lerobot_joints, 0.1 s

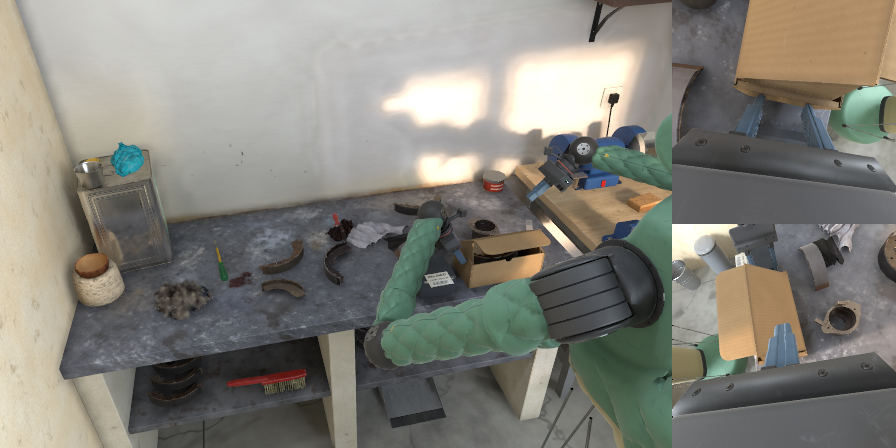R joints 47 57 -51 103 -79 63 -49, 776 -267 259, 13 70 -70, 98 -18 0, 0. L joints 40 22 -48 90 -113 84 -53, 782 -13 93, -8 -49 -87, -99 15 0, 50. Torso joints 825. Base. Camera -414 845 1209, 78 -28 -57, -36 -93 -4
{"right_j1.pos": 47.0, "right_j2.pos": 57.1, "right_j3.pos": -50.7, "right_j4.pos": 103.0, "right_j5.pos": -79.0, "right_j6.pos": 62.9, "right_j7.pos": -49.0, "right_grip.pos": 0, "left_j1.pos": 40.2, "left_j2.pos": 22.1, "left_j3.pos": -48.0, "left_j4.pos": 89.7, "left_j5.pos": -112.8, "left_j6.pos": 84.0, "left_j7.pos": -52.6, "left_grip.pos": 46, "t1.pos": 825.3, "forward.pos": 0.0, "left.pos": 0.0, "turn_left.pos": 0.0}

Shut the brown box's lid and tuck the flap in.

{"right_j1.pos": 47.0, "right_j2.pos": 57.1, "right_j3.pos": -50.7, "right_j4.pos": 103.0, "right_j5.pos": -79.1, "right_j6.pos": 63.0, "right_j7.pos": -49.0, "right_grip.pos": 0, "left_j1.pos": 40.3, "left_j2.pos": 21.4, "left_j3.pos": -48.4, "left_j4.pos": 89.6, "left_j5.pos": -113.2, "left_j6.pos": 83.7, "left_j7.pos": -52.0, "left_grip.pos": 46, "t1.pos": 825.3, "forward.pos": -0.1, "left.pos": 0.0, "turn_left.pos": 0.0}
